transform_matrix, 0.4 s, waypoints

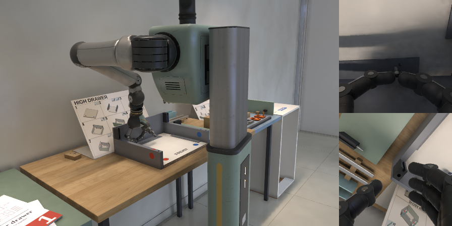R 359 -361 210, 1 0 -100, -51 86 0, 36, tips 0 -28 145, 23 26 147, 0 26 146, -23 26 146. L 398 -95 46, 16 -11 -98, 36 93 -5, 2, tips 0 12 129, 23 -99 132, 0 -8 131, -23 -100 131. Base. Camera -440 994 521, 49 -84 -24, -87 -50 -4
right matrix: -0.860 -0.511 0.006 0.359 -0.511 0.860 0.001 -0.361 -0.005 -0.003 -1.000 0.210; gripper: 0.036; thumb: 0.000 -0.028 0.145; index: 0.023 0.026 0.147; middle: 0.000 0.026 0.146; ring: -0.023 0.026 0.146
left matrix: -0.918 0.365 0.158 0.398 0.350 0.930 -0.114 -0.095 -0.189 -0.049 -0.981 0.046; gripper: 0.002; thumb: 0.000 0.012 0.129; index: 0.023 -0.099 0.132; middle: 0.000 -0.008 0.131; ring: -0.023 -0.100 0.131
base: 0.000 0.000 0.000

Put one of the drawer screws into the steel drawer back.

right matrix: -0.860 -0.511 0.005 0.359 -0.511 0.860 0.000 -0.361 -0.004 -0.003 -1.000 0.210; thumb: 0.000 -0.028 0.144; index: 0.023 0.026 0.146
left matrix: -0.921 0.360 0.151 0.402 0.350 0.932 -0.089 -0.097 -0.172 -0.029 -0.985 0.042; gripper: 0.000; thumb: 0.000 0.007 0.125; middle: 0.000 0.000 0.126
